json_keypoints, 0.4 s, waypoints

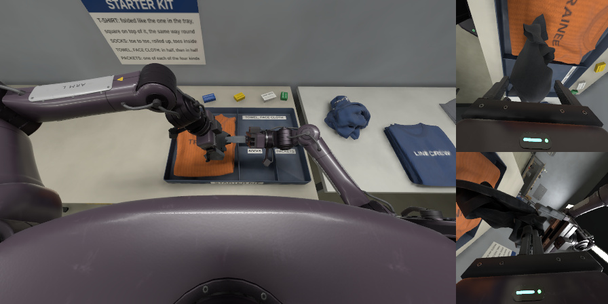R 406 0 244, -2 100 3, -65 -3 76, 2. L 405 29 236, 15 -39 -91, 99 10 12, 96. Base. Head 0 63. Camera 119 0 713, 45 0 -89, 0 -100 0
{"right": {"points": [408.4, -119.8, 240.4, 413.2, 0.5, 235.3, 398.7, -0.3, 252.4]}, "left": {"points": [387.1, 75.8, 345.5, 462.1, 35.0, 243.2, 347.3, 23.7, 229.4]}, "base": [0.0, 0.0, 0.000], "head": [-0.001, 1.100]}

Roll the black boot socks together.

{"right": {"points": [409.2, -119.5, 241.3, 409.9, 0.7, 235.3, 401.9, 0.0, 253.6]}, "left": {"points": [380.5, 75.4, 342.5, 460.2, 34.3, 245.3, 351.6, 23.6, 224.3]}, "base": [-0.1, -0.6, 0.000], "head": [0.001, 1.099]}
